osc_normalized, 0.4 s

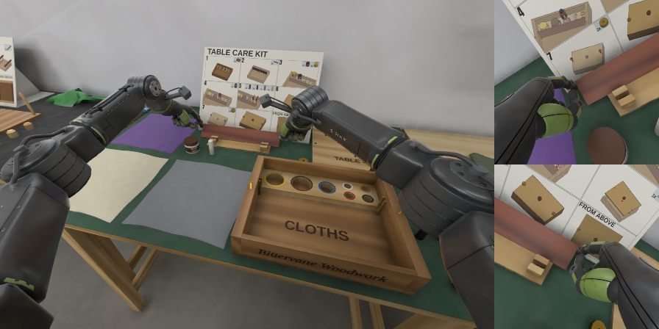R 689 32 31, 0 17 -99, 100 -1 0, 0, tips 32 78 94, 29 111 122, 5 40 64, -10 38 59, -22 38 54. L 691 359 32, -1 -17 -99, -100 1 1, 0, tips 33 -78 95, 29 -111 121, 6 -40 64, -10 -38 59, -22 -38 54. Base. Camera 107 21 414, 76 17 -63, 22 -97 0

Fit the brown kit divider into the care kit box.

[-0.014, 0.002, 0.014, 0.000, 0.000, 0.000, 1.00, 0.000, 0.000, 0.000, -0.005, -0.012, 0.002, 0.000, 0.000, 0.000, 0.000, 0.000, 0.000, 0.000, 0.000, 0.000, -0.017, -0.002, 0.016, 0.000, 0.000, 0.000, 1.00, 0.000, 0.000, 0.000, 0.001, 0.002, 0.006, 0.000, 0.000, 0.000, 0.000, 0.000, 0.000, 0.000, 0.000, 0.000, 0.000, 0.000, 0.000]
